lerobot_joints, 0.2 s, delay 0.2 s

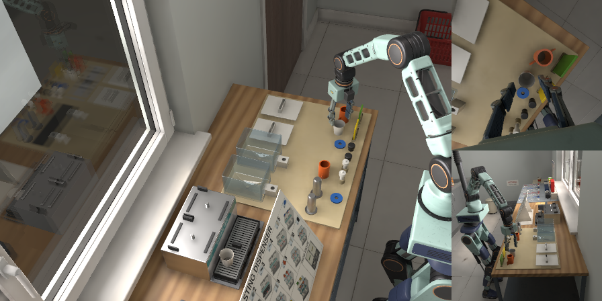R joints 48 49 4 87 -4 45 2, 424 -400 98, 0 0 -100, -70 -71 0, 61. Torso joints 415. Base. Camera 202 1060 1583, 30 -59 -75, -93 -36 -8
{"j1.pos": 48.1, "j2.pos": 48.5, "j3.pos": 4.0, "j4.pos": 87.0, "j5.pos": -4.4, "j6.pos": 44.7, "j7.pos": 2.1, "grip.pos": 44, "t1.pos": 415.1, "forward.pos": 0.0, "left.pos": 0.0, "turn_left.pos": 0.0}

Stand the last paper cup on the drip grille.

{"j1.pos": 47.9, "j2.pos": 52.4, "j3.pos": 3.6, "j4.pos": 86.4, "j5.pos": -4.5, "j6.pos": 41.5, "j7.pos": 2.2, "grip.pos": 44, "t1.pos": 415.2, "forward.pos": 0.0, "left.pos": -0.2, "turn_left.pos": 0.0}
